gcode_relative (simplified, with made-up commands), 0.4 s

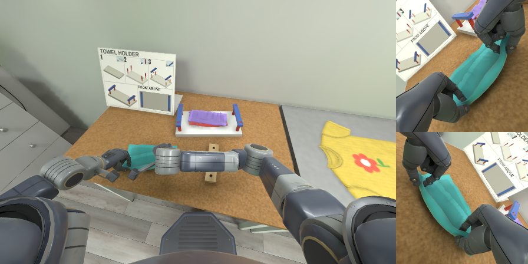R 364 154 831, 0 0 -100, 87 49 0, 0, tips 15 39 124, 17 54 125, 6 45 63, -10 43 56, -22 42 51. L 344 308 830, 0 0 -100, -98 22 0, 0, tips 16 -37 124, 17 -54 125, 6 -45 63, -10 -43 56, -22 -41 51. Base. Head 0 52. Camera 108 2 1373, 62 0 -79, 0 -100 0

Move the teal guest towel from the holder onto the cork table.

T1 G91 G1 X1.0 Y-1.0 Z0.1
T2 G91 G1 X-0.2 Y-1.0 Z1.0
